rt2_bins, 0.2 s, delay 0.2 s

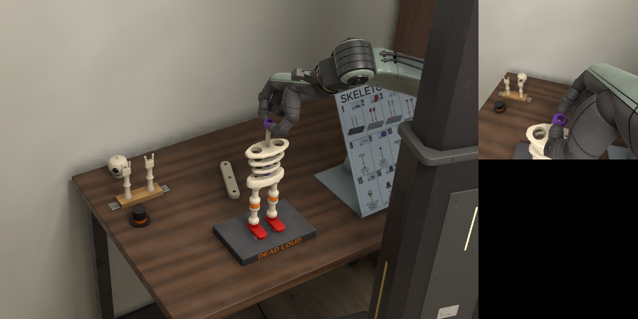R 152 303 293, -4 41 -91, 100 9 0, 8, tips 22 36 129, 24 74 131, 8 52 81, -13 50 72. Base. Camera -1129 777 1216, 76 -25 -60, -28 -96 3

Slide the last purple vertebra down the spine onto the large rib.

0 128 128 125 128 128 128 243 128 128 128 128 128 128 128 128 128 128 128 128 128 128 128
